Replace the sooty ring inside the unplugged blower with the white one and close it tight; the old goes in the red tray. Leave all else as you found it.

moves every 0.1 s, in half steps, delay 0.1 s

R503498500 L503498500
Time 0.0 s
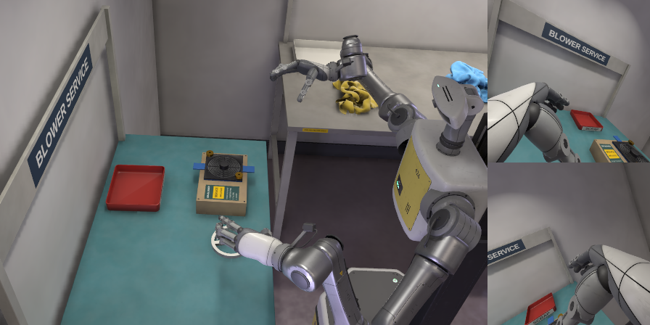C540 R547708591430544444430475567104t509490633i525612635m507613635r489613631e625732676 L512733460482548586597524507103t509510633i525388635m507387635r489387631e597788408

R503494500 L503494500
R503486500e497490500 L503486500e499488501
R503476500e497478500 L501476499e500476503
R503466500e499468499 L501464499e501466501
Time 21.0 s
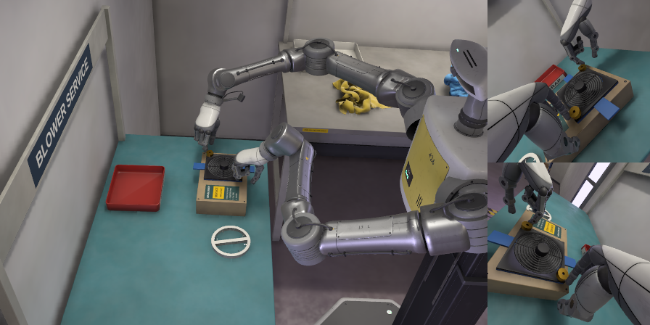C540 R484767582500600500460500409016t515527634i516571635m507547578r489544571e576694617 L518767542500600500597500477019t515473634i516424635m507451568r489454560e552729448

R514498474 L523498519
R521498478i501502500e499496499 L516498524e501486525
R524498484i501499500 L508498524i499497501m500501504r500501504e495476523
R524498490i501496500 L498496520i499495501m500502507r500503507e493474524
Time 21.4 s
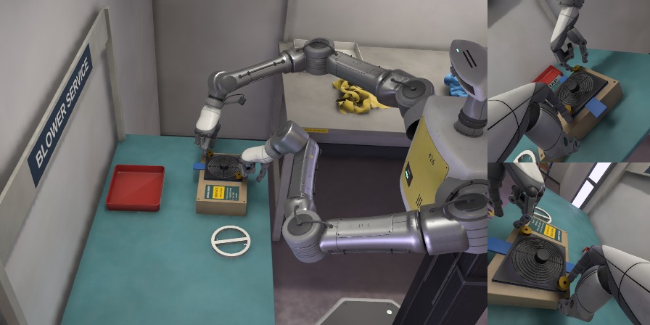C540 R486767578499600500460500409020t515527634i516580636m506547580r489543571e577693619 L521768547500600500597500476015t515473634i518431634m507451568r489454560e552727452

R525498497i501494499 L490496516m500502508r500503507e495478520
R523498505i501493499 L486498512500500500500i499497500m499500507r500501506e493474516
R520498511i501492499 L480498506i499496501m499499504e492474509
R514498517i500492499 L476496499i499494501e490476502
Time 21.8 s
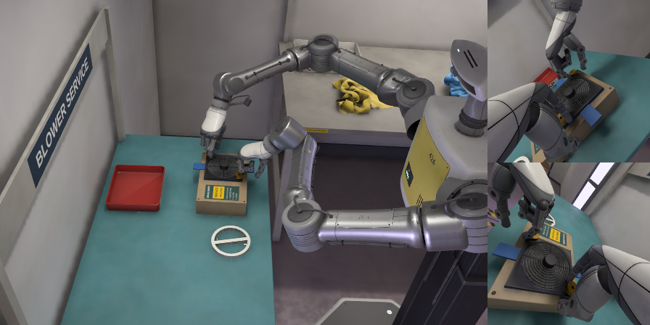C540 R491767578499600500460500408020t515527634i517579636m506547580r489543571e580692621 L519767550500600500597500476015t515473634i517430634m507453577r489457569e551722455

R510498521i500491499 L476498491i498493501m500500501e489478497
R502498524i500492499 L480498483i498492501e490484490
R493498521i499495499 L483498475i497492501e493494485
R486498514i499501500 L489498471i497495501e495502482
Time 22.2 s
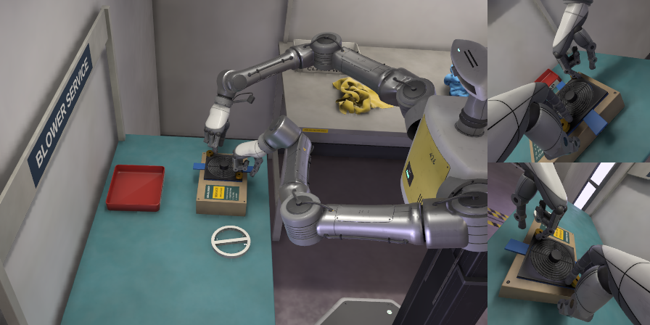C540 R492768583500600500460500408016t515527634i517571635m506547580r489543571e582692622 L515767550500600500597500476018t515473634i517423636m507453579r489456570e548719453

R483496509i499504500 L499498472i498500500e495502482
R482494502i499505501 L507496476i500503500
R479496496500500500500i499506501 L512498481i500504499
R479498491i499507501 L517498483i501505499
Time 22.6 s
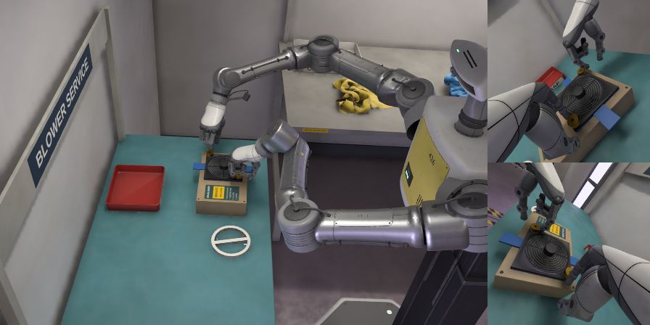C540 R488767585500600500460500408015t515527634i517570634m506547580r489543571e578693619 L514767545500600500597500476021t515473634i515419636m507453579r489456570e547719448

R483498481i499508501 L521498487i501507499
R491498475i499508501 L525498494i501508499
R499498472i499509501 L527498501i501509499
R507498473i499508501 L527496509i502510499
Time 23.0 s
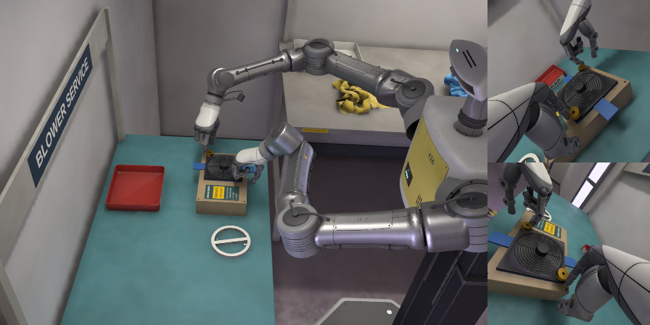C540 R484767582500600500460500408017t515527634i516574635m506547580r489543571e575694617 L518767542500600500597500477019t515473634i515421636m507453579r489456570e548721446

R514498474 L526496519i502508499
R518498481i500501501 L517498525
R520498488i500497500 L505500524i500499500
R521498492i500494499 L496498521i499497500m500500501r500500501
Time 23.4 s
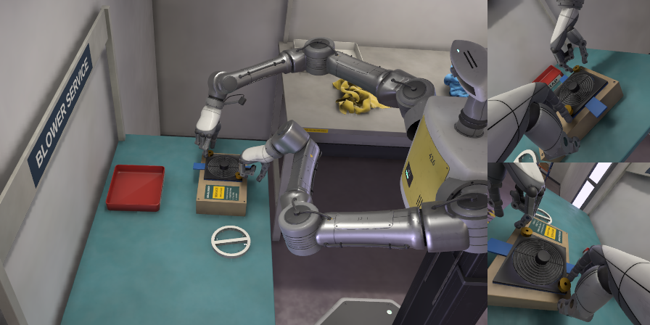C540 R486767578500600500460500408021t515527634i516581636m506547580r489543571e577694619 L521767547500600500597500476015t515473634i517430635m507453578r489456570e549721451

R523498497i501493499e507494507 L490498516i499496501
R523498502i501492499e506490506 L486496512m500500501
R521496509i501491499e511496508 L480496506i499494501
R519498518i501490499 L476498499i499493501
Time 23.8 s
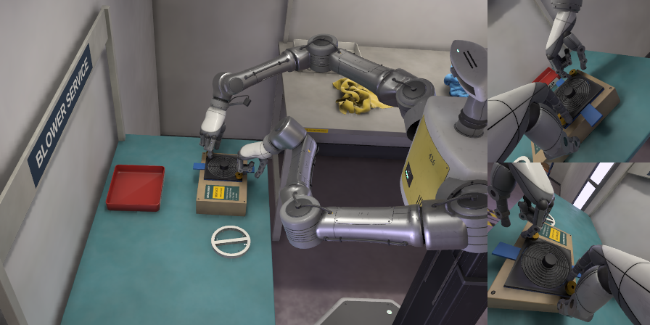C540 R490767577500600500460500408020t515527634i516580636m506547580r489543571e580691621 L519767550500600500597500476014t515473634i517431635m507453579r489456570e549719455

R510498524i500490499 L477498492i498492501
R502498524 L478498482i498491501
R493498521i499495499 L483498475
R486496514i500500499 L488500469i497494501e493494482
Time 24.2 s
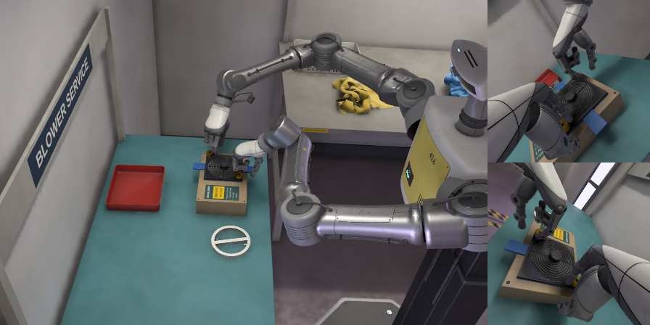C540 R492768583500600500460500408015t515527634i517570635m506547580r489543571e581692622 L515767550500600500597500476019t515473634i517422636m507453580r489456570e549719453

R483494509i500504500 L499498472i498500500
R483494503 L507496476i499503500
R480498498i499506501 L512498481i501505499
R479498491i499507501 L515498484i501506499
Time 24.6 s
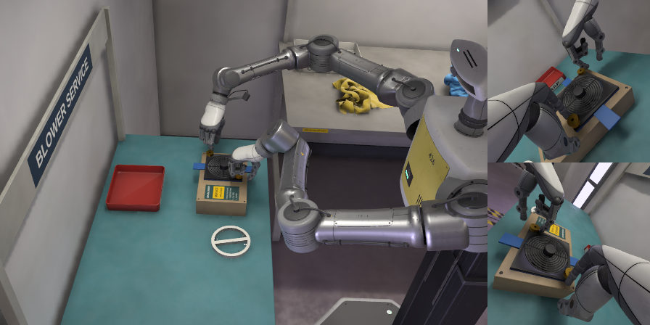C540 R488767585500600500460500408015t515527634i517570634m506547580r489543571e578693619 L514767544500600500597500476021t515473634i515419636m507453580r489456570e547719448

R483498481i498508501 L521498487i502508499
R491498480i498508502 L520498491i502508499
Ri498509502 Li502509499
Ri499508501 Li502509499
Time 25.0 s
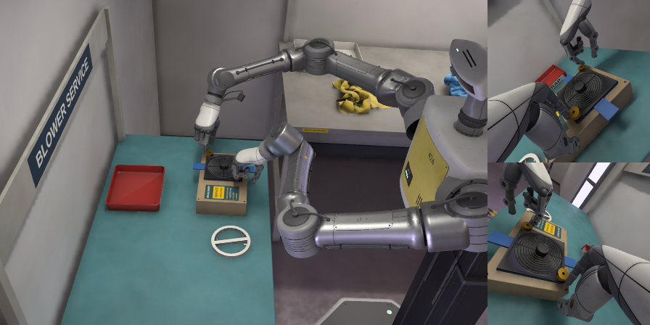C540 R484767583500600500460500408017t515527634i516573635m506547580r489543571e575694617 L517767542500600500597500477019t515473634i516422636m507453580r489456570e547720446

Li501508499
hold
hold
hold
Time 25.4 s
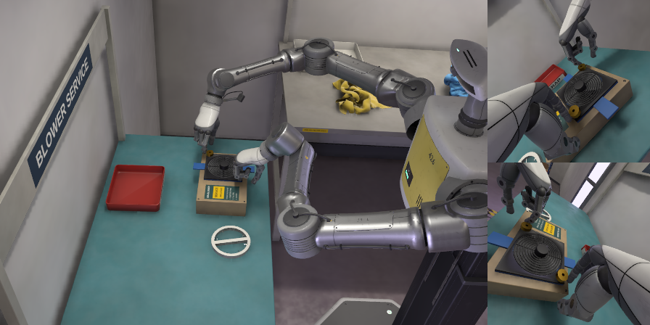C540 R484767583500600500460500408019t515527634i515578636m506547580r489543571e576694617 L517767542500600500597500477016t515473634i516428635m507453580r489456570e547720446

R504498487i501501500 L516496504i501502500
R505498477i501500500 L524496507
R509496473i501499500 L524498515i501501500
R515496476 L517498519i500499500
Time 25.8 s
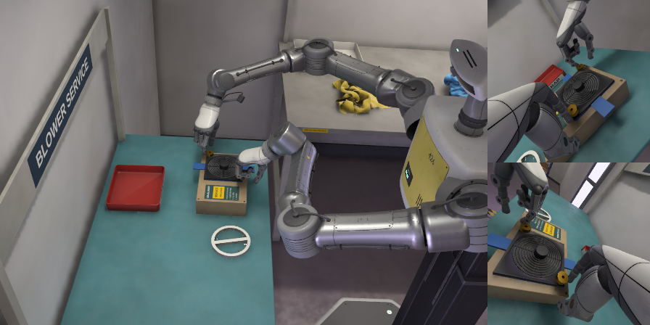C540 R484767580500600500460500408020t515527634i516579636m506547580r489543571e575694617 L520767543500600500597500477015t515473634i517430635m507453580r489456570e548721448

R519498483i501497500 L510498521i499497500
R522498488i501496500 L502498521i499496500r500500501
R524498495i501495500 L495498520
R523498502i500494499e507496507 L486498514i499496501
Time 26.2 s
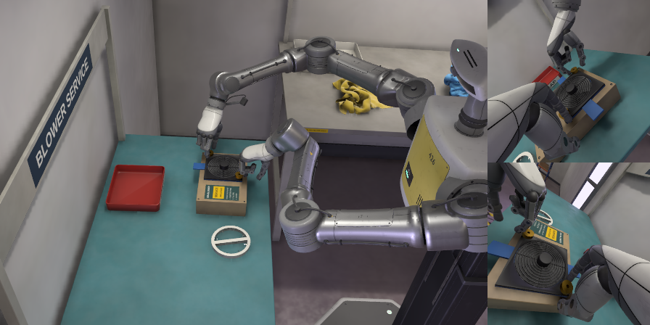C540 R488767577500600500460500408020t515527634i517579636m506547580r489543571e578693620 L521767548500600500597500476016t515473634i517428635m507453580r489456571e549720453

R520498508i500492499e507494507 L482498507e499488513
R517498514 L479496502i499493501
R512498520i500491499 L476498493i499493501
R506498523i500490498 L477498486i498492501
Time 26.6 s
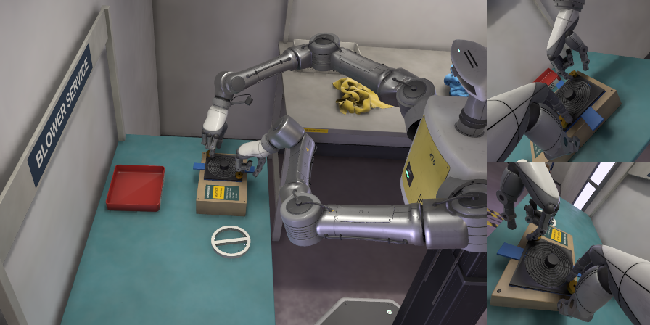C540 R492767579500600500460500408020t515527634i517579636m506547580r489543571e581691622 L518767551500600500597500476015t515473634i517429635m507453580r489456571e549719455

R498498523i499491498 L480498481i498491501
R489496523 L482500472i497491501
R485496513i499500500 L491500469i497497500
R483496506i500504501 L502496472i498501500
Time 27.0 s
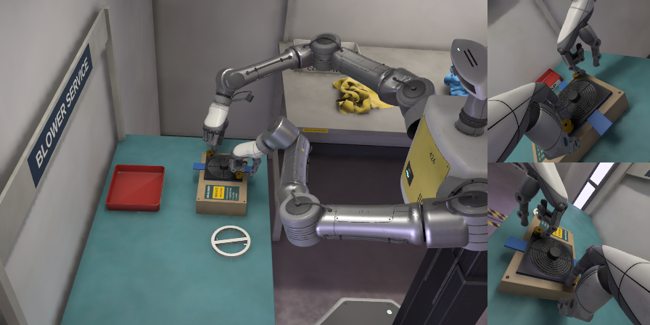C540 R491767584500600500460500408015t515527634i516569634m506547580r489543571e580692621 L513767548500600500597500476020t515473634i516419636m507453580r489456571e548719451

R482496499i500505501 L512496479i500504500
R480496495i499507501 L515498481i501505500
R480498486i499508501 L517500486i501507499
R485498478i499509501 L521498490i502508499
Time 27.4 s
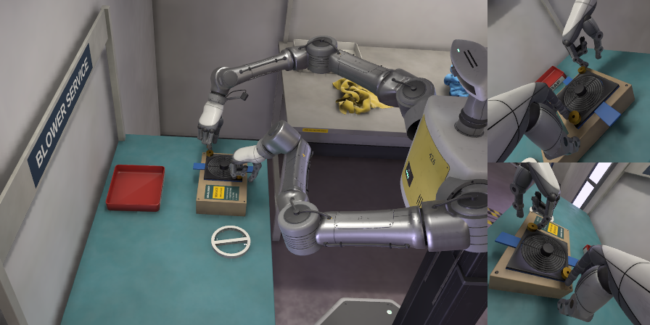C540 R486767585500600500460500408015t515527634i517570635m506547580r489543571e576694618 L515767543500600500597500476020t515473634i515419636m507453580r489456571e547720447

R495498473 L527496498i502509499
R502498472i499510501 L528496505i502509499
R511498474i499508501 L527498515i502509499
R518498478 L523498522
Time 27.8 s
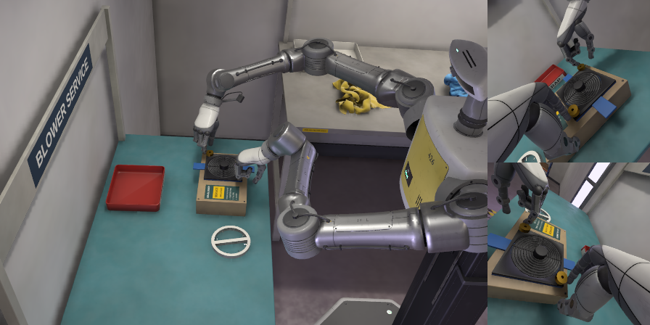C540 R484767580500600500460500408019t515527634i516579635m506547580r489543571e575694617 L519767543500600500597500477017t515473634i516427635m507453579r489456571e548721448

R520498485i500499500e503494503 L512498525
R520498488i500496500 L500498523i499497500e502488524
R520498494i501494500 L492498517i499496500
R523498500i501493500 L486498514m500500501
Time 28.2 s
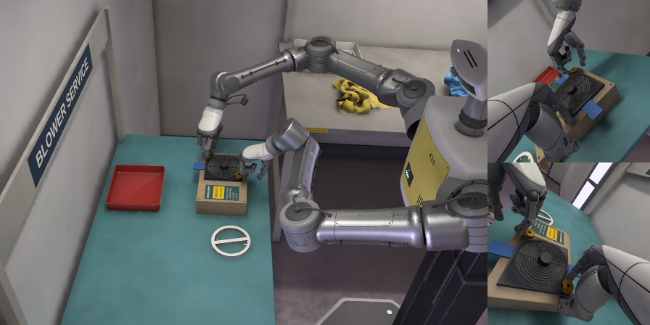C540 R488767577500600500460500408021t515527634i516581636m506547580r489543571e578692619 L521767548500600500597500476015t515473634i517429635m507453580r489456571e549720453

R521496507i501492499 L483498509i499495501
R520496514i500491499 L480496503i499493502
R512498520i500491498 L477498495i499492502
R506498523i500490498 L477498486i498491502
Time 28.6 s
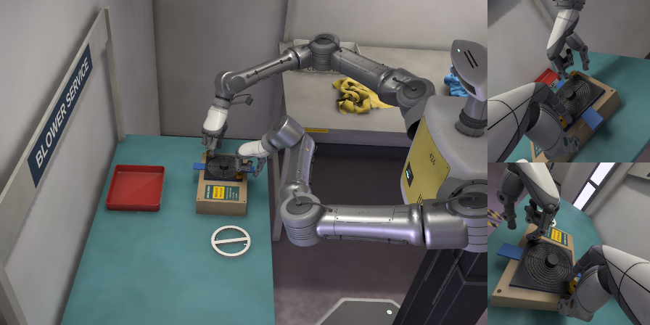C540 R492767579500600500460500408019t515527634i517579636m506547580r489543571e581691622 L518767551500600500597500476015t515473634i517430635m507453580r489456571e549719455

R496498524i500492498 L478498479
R488498521i499495499 L482500472i497492501
R485498510i499502500 L492500470
R483494506i499504501 L502498472i498501499
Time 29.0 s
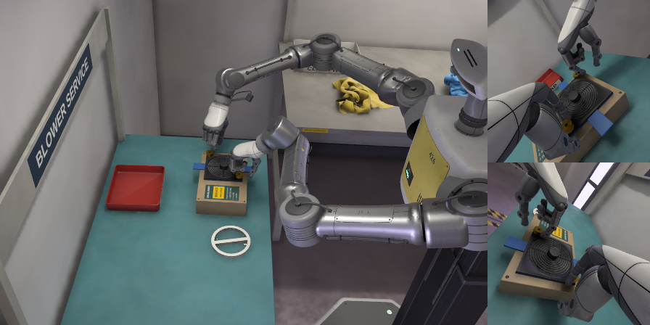C540 R490768584500600500460500408015t515527634i517569634m506547580r489543571e580692621 L513767548500600500597500476020t515473634i516420636m507453580r489456571e548719451

R480494500i499507501 L511496477i499503499
R480498495i499507502 L515498481i500504499
R483498486i499508501 L518498487i500505499
R487498479i499508502 L522498491i501506499
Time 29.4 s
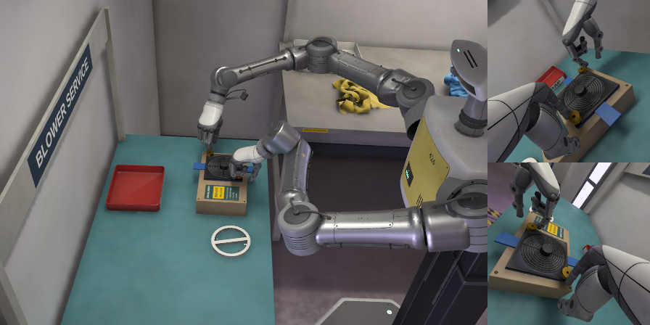C540 R486767585500600500460500408015t515527634i517571635m506547580r489543571e577694618 L515767543500600500597500476020t515473634i515420636m507453580r489456571e547720447

R495498473i499509501 L527498498i501507499
R502498472 L528496505i501509499e502496510
R511498474i500507501 L527496515i501509499
R517498477 L522498524
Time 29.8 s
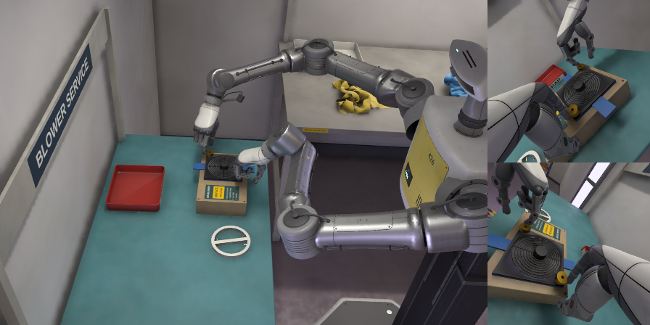C540 R484767580500600500460500408019t515527634i516579636m506547580r489543571e575694617 L519767543500600500597500477018t515473634i515425635m507453580r489456571e548721448

R520498485i500500501 L512498525i501503500
R520500491i500497499e504496504 L500498523i500498500
R520498494i500494499e506494506 L493498519i500497501
R521496498i500492498e506494506 L488498513
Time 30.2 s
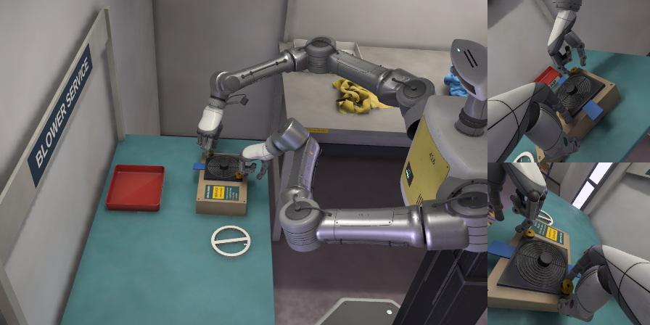C540 R488767577500600500460500408021t515527634i516582636m506547580r489543571e578692619 L521767549500600500597500476016t515473634i517428635m507453580r489456571e549720453

R521496507i500492499e511498508 L482498507i500496501
R520498514i501491499 L479498502i499494501
R513498521i501491499 L477498495i498492501
R506498523i501489498 L476498488i498490501
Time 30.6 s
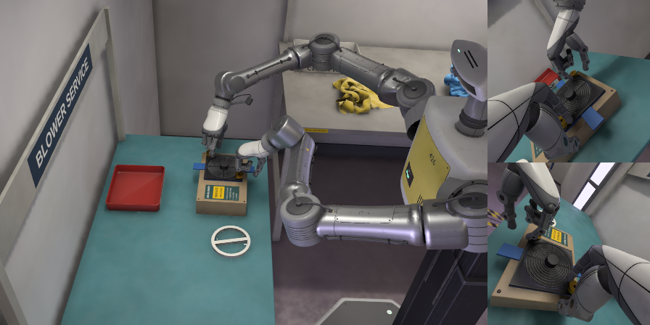C540 R492767579500600500460500408020t515527634i517579636m506547580r489543571e581691622 L518767551500600500597500476014t515473634i518431634m507453580r489456571e549719455

R496498524i500490498 L478498479i497490501
R489498523i499494499 L482498472i497488502
R486498512i499502500 L491498469i497494501
R483494503i499505501 L501498470i498500500
